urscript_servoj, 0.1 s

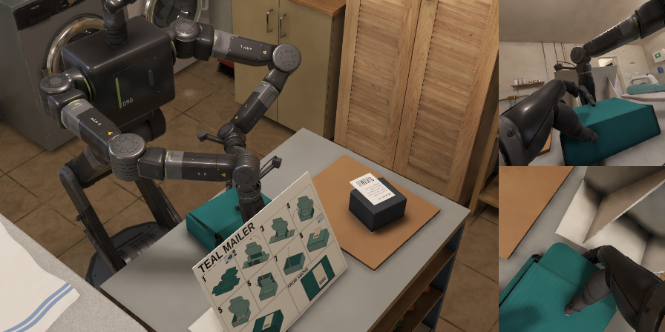R joints 87 3 -88 47 80 -83 47, 575 -4 922, -50 3 -87, 87 -4 -50, 96, tips 15 -14 122, 21 105 124, 4 106 125, -12 107 121, -28 104 102. L joints 74 48 -118 122 -61 -61 146, 448 52 954, 61 -64 -46, -58 3 -81, 90, tips 15 6 125, 24 -99 125, 6 -99 125, -10 -40 66, -21 -39 60. Torso joints 303. Base. Camera 1538 -876 2279, -56 50 -66, 68 73 -1
servoj([1.5208, 0.0447, -1.5337, 0.8142, 1.3947, -1.4481, 0.8274]) # right
rq_move(0) # right
set_thumb([0.015, -0.014, 0.122]) # right
set_index([0.021, 0.105, 0.124]) # right
set_middle([0.004, 0.106, 0.125]) # right
set_ring([-0.012, 0.107, 0.121]) # right
set_little([-0.028, 0.104, 0.102]) # right
servoj([1.2849, 0.8360, -2.0606, 2.1218, -1.0608, -1.0691, 2.5549]) # left
rq_move(17) # left
set_thumb([0.015, 0.006, 0.125]) # left
set_index([0.024, -0.099, 0.125]) # left
set_middle([0.006, -0.099, 0.125]) # left
set_ring([-0.010, -0.040, 0.066]) # left
set_little([-0.021, -0.039, 0.060]) # left
set_torso([0.303])
set_base([0.000, 0.000, 0.0000])

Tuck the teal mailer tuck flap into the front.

servoj([1.5165, 0.0484, -1.5330, 0.8216, 1.3952, -1.4473, 0.8306]) # right
set_thumb([0.015, -0.010, 0.124]) # right
servoj([1.2856, 0.8341, -2.0589, 2.1188, -1.0602, -1.0661, 2.5560]) # left
set_thumb([0.015, 0.005, 0.125]) # left
set_base([0.000, 0.000, 0.0004])
